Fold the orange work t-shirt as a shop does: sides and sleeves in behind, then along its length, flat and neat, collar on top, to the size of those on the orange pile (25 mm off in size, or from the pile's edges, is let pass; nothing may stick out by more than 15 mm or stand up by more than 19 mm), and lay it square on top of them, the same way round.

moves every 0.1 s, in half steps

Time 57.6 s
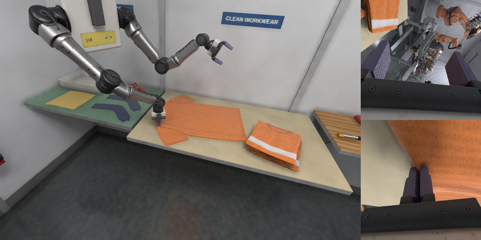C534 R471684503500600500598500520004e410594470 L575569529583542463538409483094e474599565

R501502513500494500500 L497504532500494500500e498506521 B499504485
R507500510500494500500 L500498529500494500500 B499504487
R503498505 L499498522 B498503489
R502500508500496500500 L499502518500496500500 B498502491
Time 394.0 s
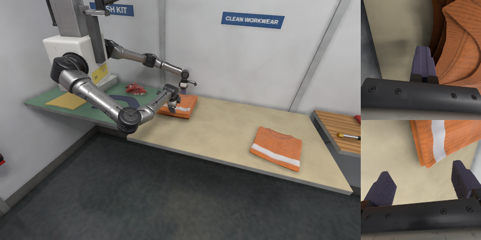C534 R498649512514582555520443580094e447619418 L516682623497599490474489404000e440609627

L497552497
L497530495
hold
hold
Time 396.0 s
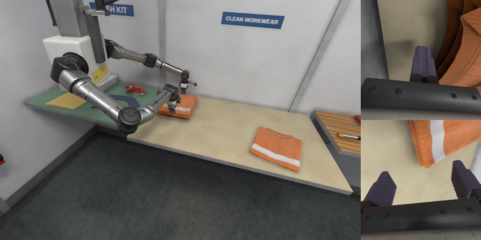C534 R498649512514582555520443580094e447619418 L517683626499600498473497404000e440609626

hold
hold
hold
L500506500
L500510500
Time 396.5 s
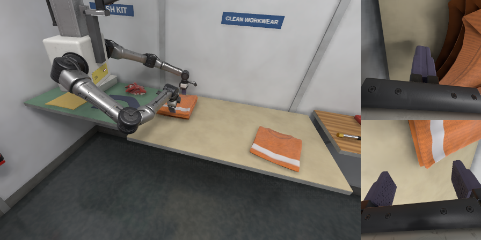C534 R498649512514582555520443580094e447619418 L517684626499600498473498404000e440609626

L499512498
L499512498502500499500
L500512500
L500512500
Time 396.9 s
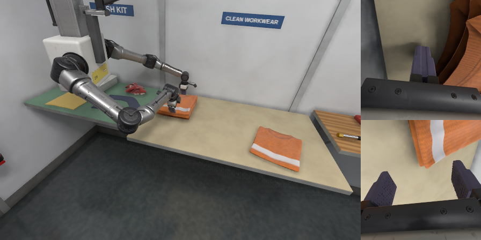C534 R498649512514582555520443580094e447619418 L517686626500600498473498404000e440611625

L500510500
L498510501
hold
L500502500
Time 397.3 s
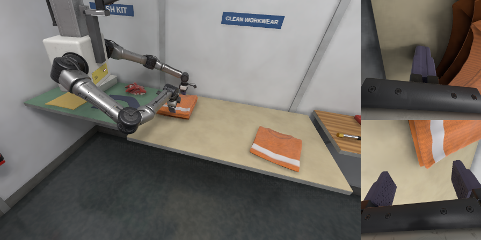C534 R498649512514582555520443580094e447619418 L516688626500600498473498404000e441612624

hold
hold
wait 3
B500499500
B500498500
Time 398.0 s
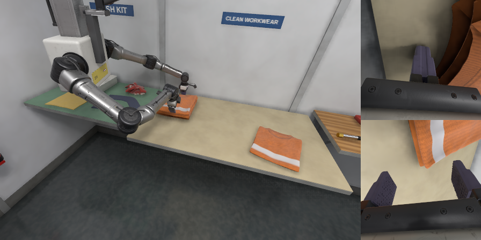C534 R498649512514582555520443579094e447619418 L516688626500600498473498404000e441612624

B500498500
B499498500
B499497500
B500497500
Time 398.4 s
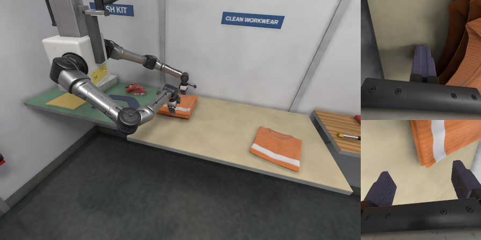C534 R498649511514582556520443579094e447619417 L516688625500600498473498404000e440612623

B499497500
B499497500
B499496500
B499496500
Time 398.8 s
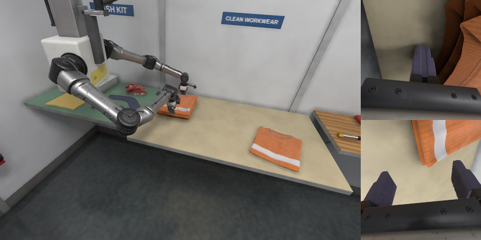C534 R498649510514582556520443579094e447619416 L516688624500600499473499404000e440612621

B499495500
B499495500
B499495500
B498495500
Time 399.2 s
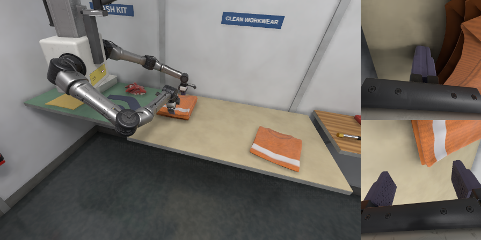C534 R497649508514582555520443580094e446619414 L515688622500600498473498404000e440612619

B498495500
B499495500
B499495500
B499495500
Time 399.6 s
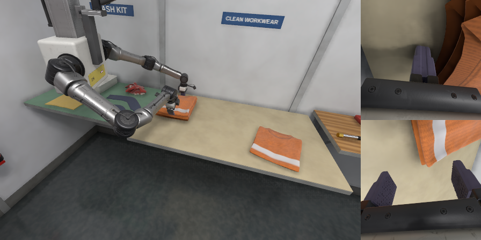C534 R497649505514582555520443580094e445619412 L515688619500600499473499404000e439612617

B499495500
B498495500
B498495500
B499495500
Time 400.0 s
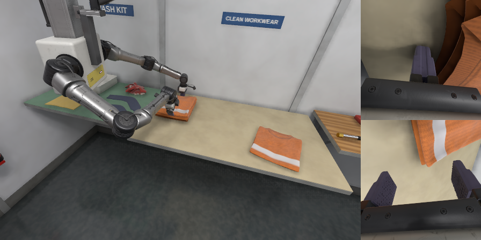C534 R496649504514582555520443580094e445619409 L514688618500600499473499404000e438612615

B499495500
B499495500
B499496500
B499496500
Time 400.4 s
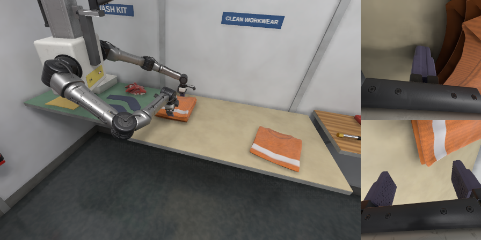C534 R495649501514582555520443580094e444619407 L513688615500600499473499404000e438612613

B499496500
B499496500
B499496500
B499497500
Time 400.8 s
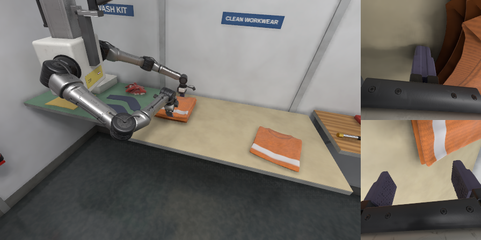C534 R495649499514582555520443580094e444619406 L513688613500600499473499404000e437612611

B499498500
B500498500
B500498500
B499498500
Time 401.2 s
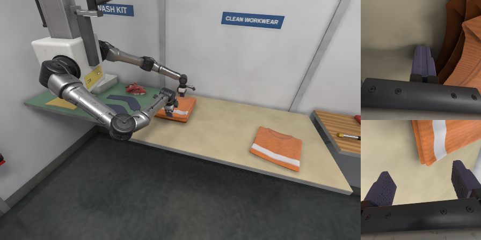C534 R495649499514582555520443580094e444619405 L513688613500600498473498404000e437612610

hold
hold
hold
B500499500
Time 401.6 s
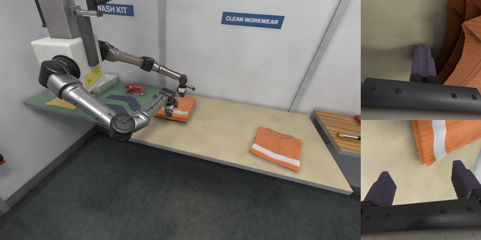C534 R494649498514582555520443579094e443619404 L512688612500600498473498404000e437612610

B500498500
B499496500
B498495500
B498494500
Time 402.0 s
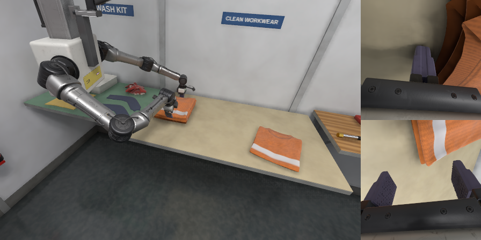C534 R494649497514582555520443580094e443619403 L512688610500600499473498404000e436612608

B498492500
B498491500
B498491500
B498491500
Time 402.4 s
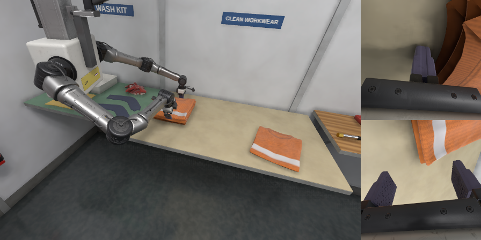C534 R493649493514582555520443580094e442619399 L511688607500600498473498404000e435612605

B497490500
B497490500
B498491500
B498492500
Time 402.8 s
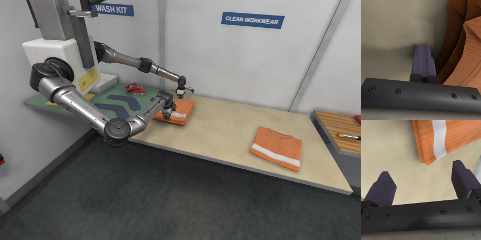C534 R492649489514582555520443580094e441619395 L510688603500600498473498404000e434612601

B498492500
B498493500
B498494500
B499496500
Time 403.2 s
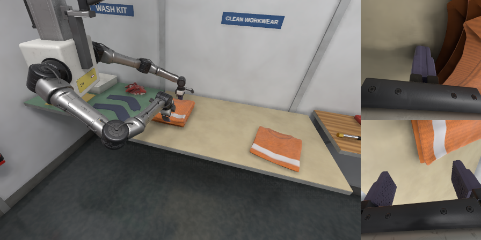C534 R491649486514582555520443580094e440619392 L509688600500600498473498404000e433612597

B500498500
hold
B500499500
B499497500
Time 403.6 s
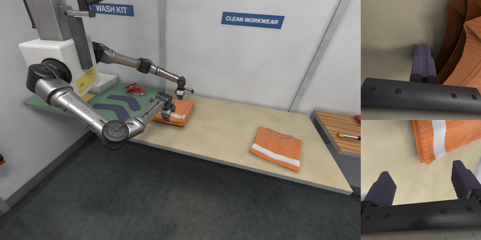C534 R491649485514582556520443579094e440619391 L509688599500600498473498404000e433612597

B499496500
B499495500
B498494500
B498492500
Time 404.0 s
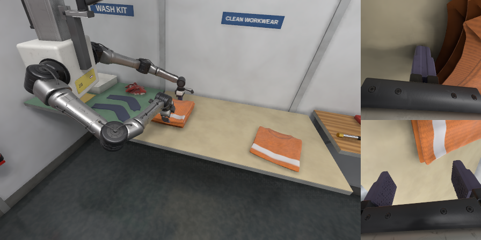C534 R490649483514582556520443579094e439619389 L508688597500600499473499404000e432612595

B498491500
B497490500
B497490500
B498490500
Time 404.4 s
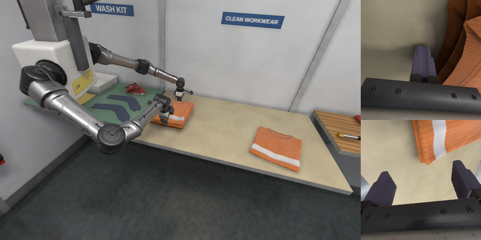C534 R489649478514582555520443580094e438619385 L507688592500600499473499404000e431612591

B498491500
B497491500
B498491500
B498492500
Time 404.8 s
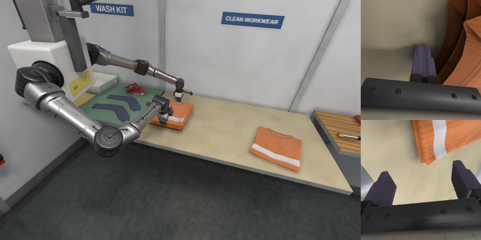C534 R488649475514582555520443580094e437619381 L506688589500600499473499404000e430612586

B498494500
B499495500
B499496500
hold
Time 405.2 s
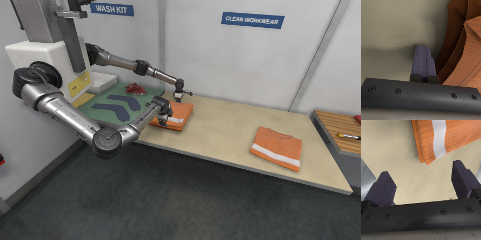C534 R487649472514582555520443580094e436619379 L505688586500600499473499404000e429612584

hold
B500499500
B499497500
B499496500
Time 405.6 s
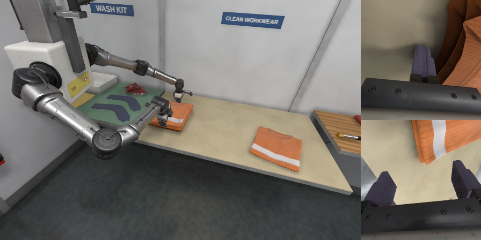C534 R487649472514582556520443579094e436619378 L505688586500600499473499404000e429612583

B499494500
B498493500
B498492500
B498491500
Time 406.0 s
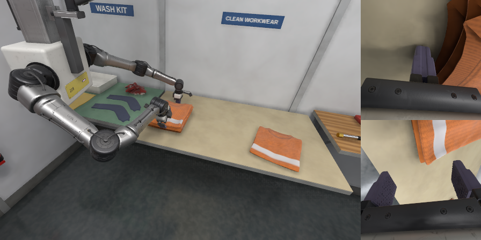C534 R486649469514582555520443579094e435619375 L504688583500600499473499404000e428612581

B497491500
B497491500
B498490500
B498490500
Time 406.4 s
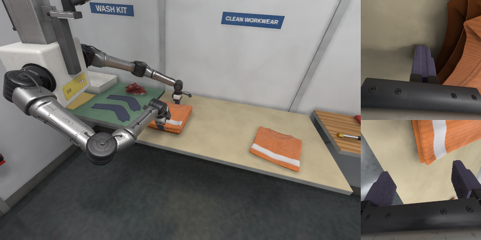C534 R485649465514582556520443579094e434619371 L503688579500600499473499404000e427612576

B498491500
B498492500
B498493500
B498493500
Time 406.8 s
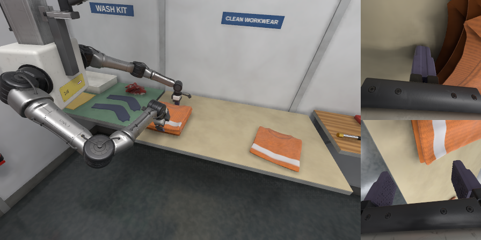C534 R484649461514582555520443579094e433619367 L502688575500600499473499404000e426612573

B498494500
B499496500
hold
hold
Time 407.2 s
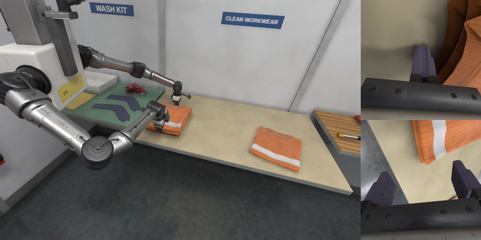C534 R483649459514582555520443580094e432619365 L501688573500600498473498404000e426612571

B500499500
B499497500
B498496500
B499494500
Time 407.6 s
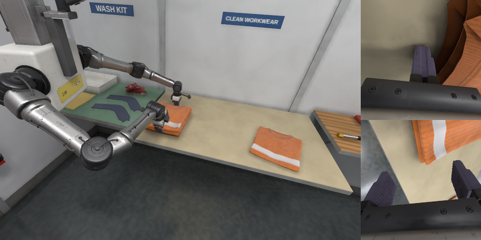C534 R483649458514582555520443579094e432619365 L501688572500600499473498404000e425612570

B499493500
B498492500
B497491500
B497490500
